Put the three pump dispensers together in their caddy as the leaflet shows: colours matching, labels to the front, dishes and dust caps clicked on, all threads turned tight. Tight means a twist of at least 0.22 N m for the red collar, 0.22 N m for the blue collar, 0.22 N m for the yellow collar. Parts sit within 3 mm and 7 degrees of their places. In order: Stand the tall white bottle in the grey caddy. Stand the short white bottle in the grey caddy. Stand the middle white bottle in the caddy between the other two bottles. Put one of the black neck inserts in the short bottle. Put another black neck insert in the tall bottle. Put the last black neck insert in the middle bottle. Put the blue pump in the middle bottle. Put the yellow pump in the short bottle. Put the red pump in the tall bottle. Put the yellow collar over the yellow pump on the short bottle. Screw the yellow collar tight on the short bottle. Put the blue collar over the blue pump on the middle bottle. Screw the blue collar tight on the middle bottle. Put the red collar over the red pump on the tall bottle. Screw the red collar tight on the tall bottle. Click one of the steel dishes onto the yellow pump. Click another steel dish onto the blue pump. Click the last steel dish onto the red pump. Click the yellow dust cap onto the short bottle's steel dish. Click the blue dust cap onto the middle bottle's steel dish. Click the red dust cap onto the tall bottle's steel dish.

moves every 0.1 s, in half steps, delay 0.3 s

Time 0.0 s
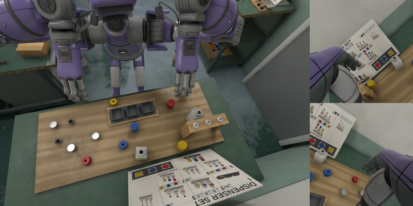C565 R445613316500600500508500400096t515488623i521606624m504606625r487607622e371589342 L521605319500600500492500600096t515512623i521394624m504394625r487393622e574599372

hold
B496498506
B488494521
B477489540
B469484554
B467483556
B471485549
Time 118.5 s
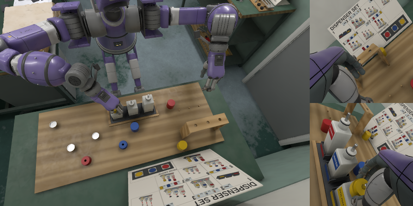C565 R459666316500600499583500444033t515523624i524571625m506572625r490542556e364609339 L559635337500600500491500600050t515486624i523420626m507420625r490460566e579618426

R502500499500612500500
R501500498499612502500e616462473
R501500498499610502500
R501500498499612502500e612466493
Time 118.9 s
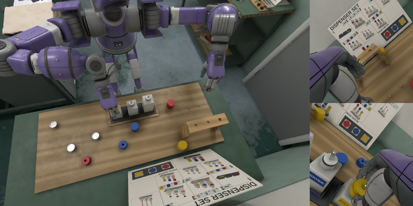C565 R459666316500600499521499402033t515523624i524570625m506572625r490543556e377607333 L559635337500600500491500600050t515486624i523420626m507420625r490460566e579618426

R502502499499612502500e605462504
R501500498499608502500e594454515
R500500500498576501500
R500498500498534501500
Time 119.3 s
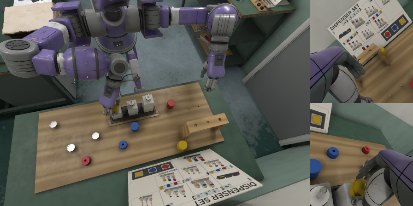C565 R460666316500600500447499415033t515523624i524570625m506572625r490543556e399601329 L559635337500600500491500600050t515486624i523420626m507420625r490460566e579618426

R498500499
R498500499500500500500
R500500500t502523494i498489497m500488496
R500500500500498500500t501510498i499495499m500495499
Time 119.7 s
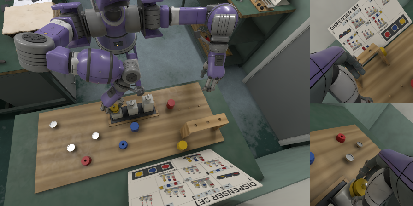C565 R460666316499600499416498446033t515523624i524570625m506572625r490543556e412595331 L559635337500600500491500600050t515486624i523420626m507420625r490460566e579618426

R500500500500496500500t500499500i500501500m500501500
R500500500500496500500
R500500500500494500500t500499500i500502500m500502500
R500500500500486500500t500499500i500502500m500502500
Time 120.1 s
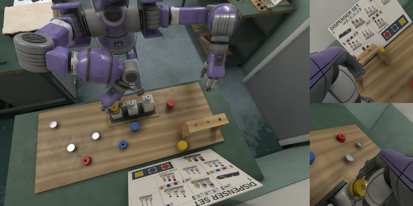C565 R460666316499600499416499446035t515522624i524570625m506572625r490543556e411596331 L559635337500600500491500600050t515486624i523420626m507420625r490460566e579618426

R500500500500472500500t500496500i500504500m500504500e486490504
R498500499500442500500t500495500i500504500r500498505
R498500501500412500500t500497500r500499505
R499498502500394500500r500499505e414496508
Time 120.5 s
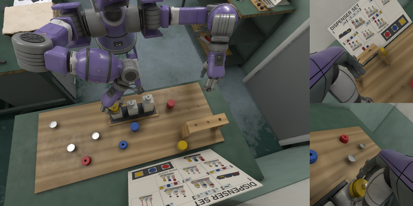C565 R460666316499600499420499439040t515519624i524573625m506575626r490543556e411595331 L559635337500600500491500600050t515486624i523420626m507420625r490460566e579618426

R499498502500388500500i500501500m501500500r500499505
R499500502502386499500r500499505e380536511
R498500501502388499500t500501500
R496500499501388498500
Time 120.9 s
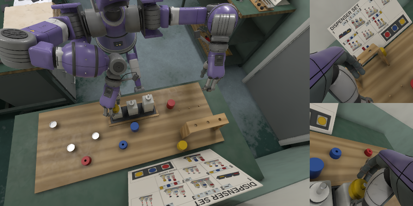C565 R460666316499600499471499404047t515516624i524577625m506577626r490541561e399594332 L559635337500600500491500600050t515486624i523420626m507420625r490460566e579618426

R498500499501386498500
R498500499501396498500e424530532
R499500498501404498500
R501498496501412498500
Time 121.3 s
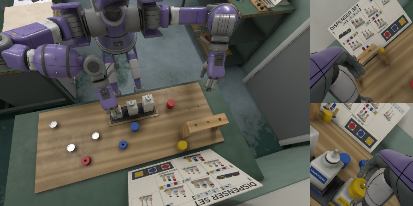C565 R459666316499600499548500412046t515516624i524577625m507577626r490540566e376601335 L559635337500600500491500600050t515486624i523420626m507420625r490460566e579618426

R501498496502416499500
R501500496502418499500e503556484
R501500496502410499500e512582472
R499502498502398499500
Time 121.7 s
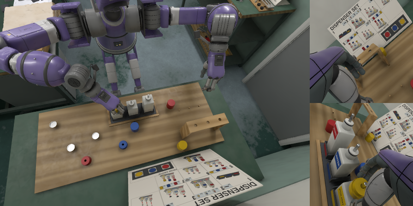C565 R459666316499600499589500455046t515516624i524577625m507577626r490540566e365607340 L559635337500600500491500600050t515486624i523420626m507420625r490460566e579618426

R499500498500388500500
R502500501500388500500
R502500501500388500500
R502500499500386500500e600506463
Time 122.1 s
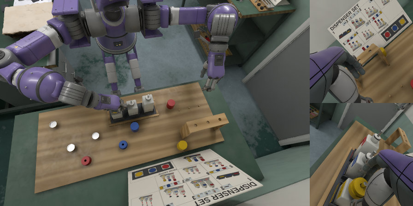C565 R459666316500600500596500527046t515516624i524577625m507577626r490540566e368620335 L559635337500600500491500600050t515486624i523420626m507420625r490460566e579618426

R502500499499410502500
R502500501499454504500
hold
hold
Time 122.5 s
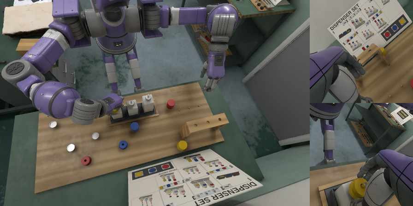C565 R459666315501600500549499587046t515516624i524577625m507577626r490540566e385624327 L559635337500600500491500600050t515486624i523420626m507420625r490460566e579618426

hold
R501500498500508500500t500505500i500495500m500494500
R501500498500518500500t500511500i500489500m500488500
R498500499500536500500t500511500i500488500m500487500
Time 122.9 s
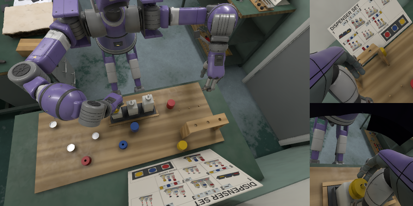C565 R459666316500600500538500592046t515516624i524577625m507577626r490540566e390624326 L559635337500600500491500600050t515486624i523420626m507420625r490460566e579618426

R498502499500554500500t500499500i500497500m500499499e450496515
R498502499500580500500t502511498i499498499m499495497r500500499
R498502499500602500500t504523494i498493498m499491496r500500497e413488535
R498502499500612500500t504530491i498488497m499486495
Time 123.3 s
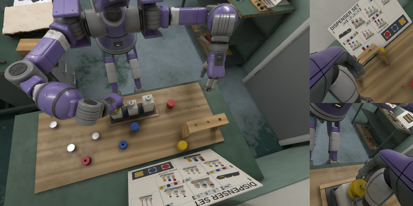C565 R460666316500600500550500587036t514520625i524570626m507571627r490540566e387624326 L559635337500600500491500600050t515486624i523420626m507420625r490460566e579618426

R498502499498614499500t503528492r500500497
R500500500499608498500t503528491i498485496m499484494r500500497e443468538
R500500500501600498500
R500502500501594498500r500500497
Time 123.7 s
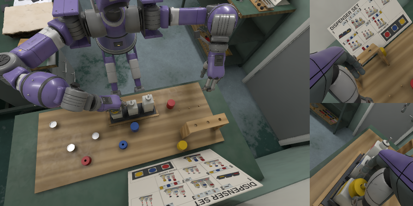C565 R459666316499600500596501529034t515523624i524571625m506572625r490541563e372622333 L559635337500600500491500600050t515486624i523420626m507420625r490460566e579618426

R499502502500592500500
R499502502498592499500r500501497
R500502500498600499500
R501502498500608500500
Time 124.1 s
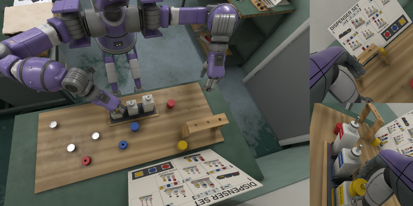C565 R459666316499600500592501460034t515523624i524571625m506571625r490541559e364616338 L559635337500600500491500600050t515486624i523420626m507420625r490460566e579618426

R501502498500614500500t502528491m500484495r500501499
R501502498499616502500
R501502498499616502500e616476465
R502502501499616502500e621458479
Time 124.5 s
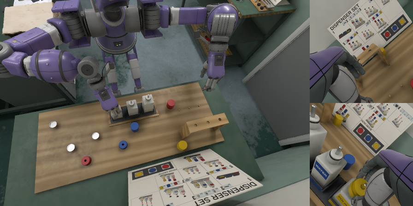C565 R459666316500600500543500410034t515522624i524571625m506571625r490542557e370612335 L559635337500600500491500600050t515486624i523420626m507420625r490460566e579618426

R502502501499616502500e617434499
R500502500499614502500e609428513
R498500499499576502500e569452514
hold
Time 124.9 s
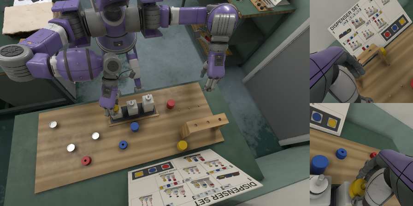C565 R460666316501600500464500407034t514522624i524570625m506571626r490542556e392606328 L559635337500600500491500600050t515486624i523420626m507420625r490460566e579618426

hold
R500500500499500502500
hold
hold
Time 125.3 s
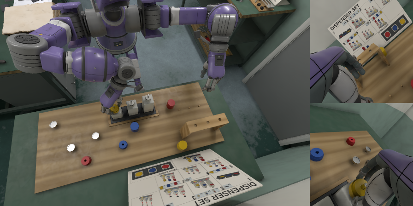C565 R459666316500600500427500431034t514522624i524570625m506571626r490542556e407596330 L559635337500600500491500600050t515486624i523420626m507420625r490460566e579618426

R498502499500500500500
Rt503523494i499489498m500487496r500501499
R500500500500498500500t501509498i500496499m500495498r500501500
R500500500500496500500t500499500i500501500m500501500r500499500
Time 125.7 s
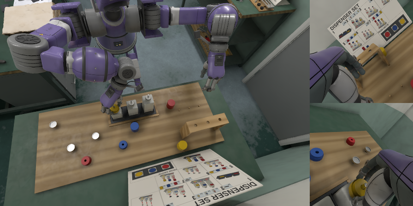C565 R460666316500600500428499431034t514522624i524570625m506571626r490542556e407596330 L559635337500600500491500600050t515486624i523420626m507420625r490460566e579618426

R500502500500496500500r500499501
R500500500500494500500t500499500i499502500m500502500
R500500500499484502500t500499500i500502500m500502500
R498500499500470500500t500496500i500505500m500505500r500500501
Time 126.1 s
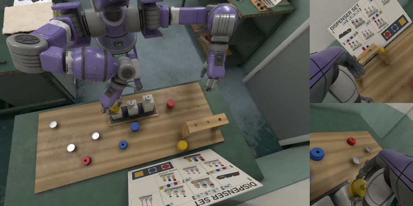C565 R460666316500600500429500430037t514520624i524571625m506572626r490542556e407596330 L559635337500600500491500600050t515486624i523420626m507420625r490460566e579618426

R498502499500440500500t500496500r500499504
R500500500501410498500t500498500r500498506e424498509
R500500500500388500500t501500500r500498506
R498498499500384500500m500500499r500499505e388516521
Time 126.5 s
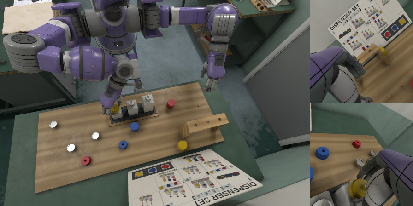C565 R459666316500600500440500420044t514517624i524575626m506576626r490542557e405596330 L559635337500600500491500600050t515486624i523420626m507420625r490460566e579618426

R498500499501384498500r500500503
R500498500501388498500e389532532
R500500500501392498500
R500500500501398498500
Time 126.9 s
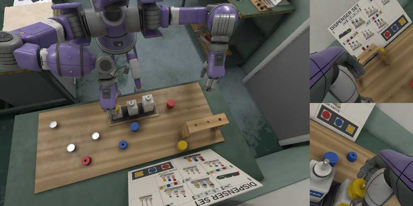C565 R459666316499600500512500401046t515516624i524577625m506578625r490540565e387598333 L559635337500600500491500600050t515486624i523420626m507420625r490460566e579618426

R499500498501406498500e455526520
R499498498501412496500
R501496496501416496500
R503498497502414499500e501556484
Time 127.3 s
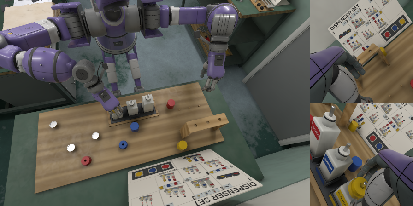C565 R459667316498600500577501436046t515516624i524577625m506578625r490540566e368605338 L559635337500600500491500600050t515486624i523420626m507420625r490460566e579618426

R501500498502410501500e517582470
R500502500502402501500
R501500498501396498500
R502500499501388498500
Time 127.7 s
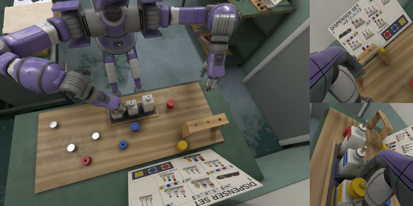C565 R459666316499600500600501492046t515516624i524577625m506578625r490540566e365611339 L559635337500600500491500600050t515486624i523420626m507420625r490460566e579618426

R502502501500386500500e591512460
R502502501500384500500
R500500500499386502500e605492470
R500500500499408502500
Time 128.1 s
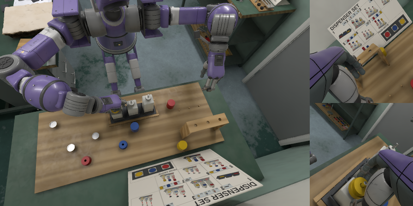C565 R459666315500600500585500553046t515516624i524577625m506578625r490540566e375623331 L559635337500600500491500600050t515486624i523420626m507420625r490460566e579618426

R501498498499450502500
R501500498
R498502499498498501500
R500500500
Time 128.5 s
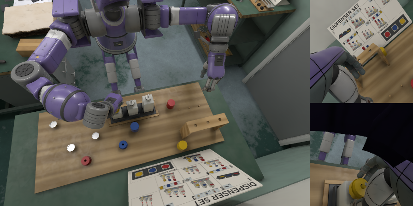C565 R459666316501600501520499598046t515516624i524577625m506578625r490540566e394623325 L559635337500600500491500600050t515486624i523420626m507420625r490460566e579618426

hold
hold
R500500500499508502500t500502500i500498500m500498500
R500500500499518502500t500508500i500492500m500493500e487494502
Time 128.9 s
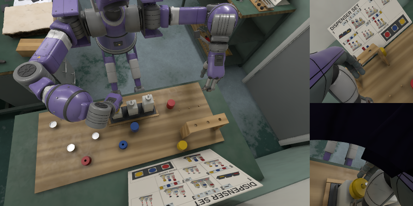C565 R459666315500600500517500599046t515516624i524577625m506578625r490540566e396623325 L559635337500600500491500600050t515486624i523420626m507420625r490460566e579618426

R498500499500536500500t500512500i500488500m500489500
R498502499500554500500t500511500i500487500m500488500
R498502499500578500500t501504499i499498499m500498499e428498519
R498504499500598500500t503516496i498495498m500495497r500500498
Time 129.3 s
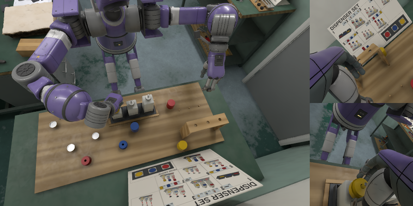C565 R459666315499600500526501597038t515521624i524572626m506573625r490540566e395622325 L559635337500600500491500600050t515486624i523420626m507420625r490460566e579618426

R496504499500612500500t504527492i498490496m500490495r500500497e401486538
R498502499501614498500t504528491i498486496m499487495r500500497
R498500499499610498500t504528492i498484496m499484495r500500497
R500502500499606498500t504527492r500500497
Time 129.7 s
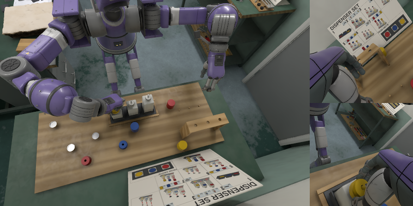C565 R459666316499600500574501567035t514522624i524571626m506573625r490540564e382622328 L559635337500600500491500600050t515486624i523420626m507420625r490460566e579618426

R500502500500598500500r500500497e460464530
R499502502500594500500t503528491m500486495r500501497
R499502502500592500500
R499502502501594498500
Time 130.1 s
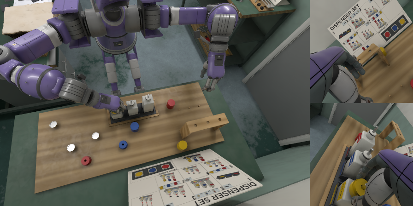C565 R459666316499600500600501496033t515523624i524570625m506572625r490540560e366617336 L559635337500600500491500600050t515486624i523420626m507420625r490460566e579618426

R500502500498596499500r500501498
R501502498498600499500
R502502499500610500500
R502502499500612500500t502528491r500501499e599470462
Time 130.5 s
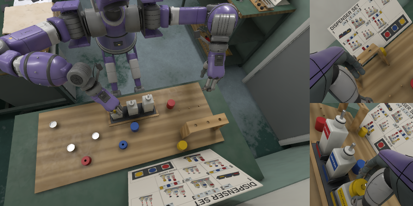C565 R459666316499600500577501437033t516523624i524570625m506572625r490541558e365611339 L559635337500600500491500600050t515486624i523420626m507420625r490460566e579618426

R502502499499614502500
R501502498499614502500
R500502500499612502500e613470485
R500502500499614502500e613454499
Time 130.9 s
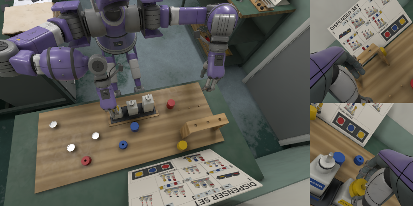C565 R459666316500600500522500402033t515523624i524570625m506572625r490542556e379607332 L559635337500600500491500600050t515486624i523420626m507420625r490460566e579618426

R500502500499610504500e603448511
R500502500499574504500
R500500500499532502500
hold
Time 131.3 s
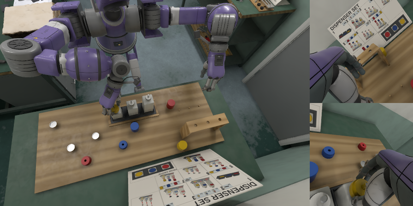C565 R460666316501600500438500422033t515523624i524570625m506572625r490543556e401600329 L559635337500600500491500600050t515486624i523420626m507420625r490460566e579618426

hold
hold
Rt503522494i499489497m500489497
R498502499500496500500t501507499i500496499m500496499
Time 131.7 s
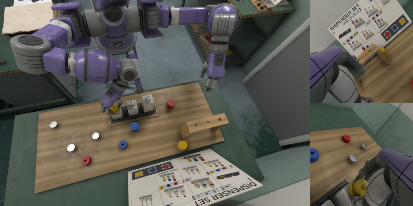C565 R460666316500600500421500438033t515523624i524570625m506572625r490543556e409597330 L559635337500600500491500600050t515486624i523420626m507420625r490460566e579618426

R498502499500494500500t500499500i500501500m500501500
R498500499500492500500
R500500500499484502500t499499500i499502500m500502500
R500500500500468500500t499499500i500502500m500503500
R500502500500438500500t500495500i500506500m500505500r500499502e457494504
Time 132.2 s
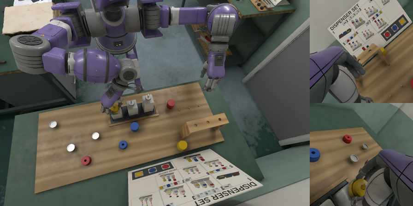C565 R460667316500600500423500437036t515521624i524571625m506572625r490543556e408597330 L559635337500600500491500600050t515486624i523420626m507420625r490460566e579618426

R498500499500408500500i500505500r500499505
R498500501500392500500t500497500m500501500r500499505e409500513
R499498502501388498500t501500500r500499506
R499500502501388498500t500501500r500499505e387522523
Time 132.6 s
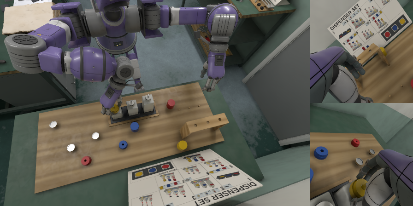C565 R460667316500600500440500420042t515518624i524574626m506576625r490543556e404596330 L559635337500600500491500600050t515486624i523420626m507420625r490460566e579618426

R500500500501388498500r500499504
R498500499501392498500e399532533
R498498499501394498500
R501498498501400498500r500500501
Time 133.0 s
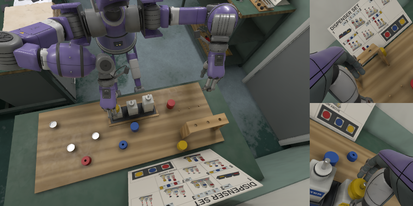C565 R459667316499600500513500401047t515516624i524578626m506577625r490541564e384598333 L559635337500600500491500600050t515486624i523420626m507420625r490460566e579618426

R501498498501408496500
R501498496501416496500
R501498496501420498500e492540493
R501500496501418498500e506562481
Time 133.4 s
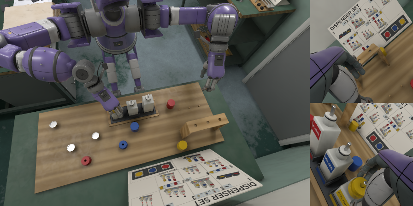C565 R459667316498600499577501436046t515516624i524578626m506577625r490540566e367605339 L559635337500600500491500600050t515486624i523420626m507420625r490460566e579618426

R499500498502412501500e521574471
R499502498502400501500
R500502500500390500500
R502500499500386500500e581520459
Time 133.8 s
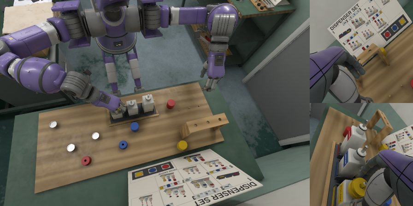C565 R459667316499600499598501482046t515516624i524578626m506577625r490540566e365613338 L559635337500600500491500600050t515486624i523420626m507420625r490460566e579618426

R502500501500388500500
R502500501500388500500e599500466
R502500501499414502500
R502500499499458502500
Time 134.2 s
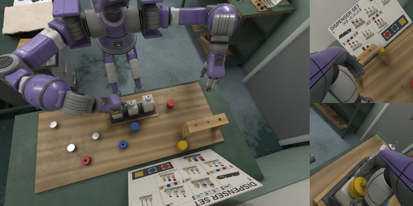C565 R459667315500600500581500559046t515516624i524578626m506577625r490540566e376623330 L559635337500600500491500600050t515486624i523420626m507420625r490460566e579618426

hold
hold
Ri500499500
R500500500499508502500t500506500i500493500m500494500
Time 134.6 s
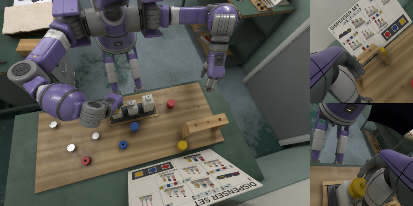C565 R460667316501600500536499593046t515516624i524578626m506577625r490540566e391623326 L559635337500600500491500600050t515486624i523420626m507420625r490460566e579618426

R500500500499518502500t500512500i500488500m500488500
R498500499500534500500t500512500i500487500m500488500
R498500499498552499500t500501500i500498500m500499500
R498502499498576499500t502512497i499496498m500496497r500500498e429494523
